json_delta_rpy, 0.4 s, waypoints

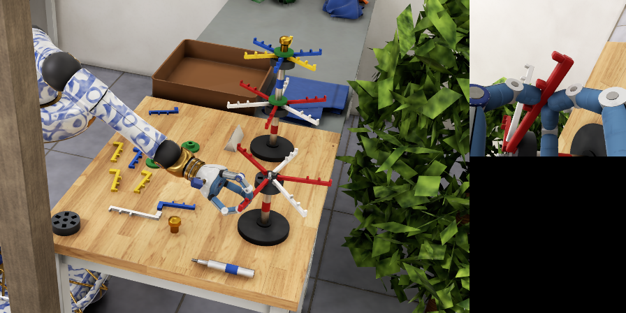R 797 -277 161, 95 -25 -17, -15 11 -98, 5, tips 0 -16 133, 6 5 130, -6 6 130. Base. Camera 1035 -1544 1132, -18 82 -55, 96 27 7

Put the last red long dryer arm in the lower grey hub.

{"arm": {"position": {"x": -0.1, "y": 0.2, "z": 1.0}, "rotation": {"roll": 0.0, "pitch": -0.1, "yaw": 0.0}, "thumb": {"thumb_x": 0.0, "thumb_y": -1.6, "thumb_z": 0.0}, "index": {"index_x": 1.0, "index_y": 0.2, "index_z": 0.1}, "middle": {"middle_x": -1.0, "middle_y": 0.2, "middle_z": 0.1}}, "base": {"forward": -0.6, "left": 0.0, "turn_left": 0.0}}
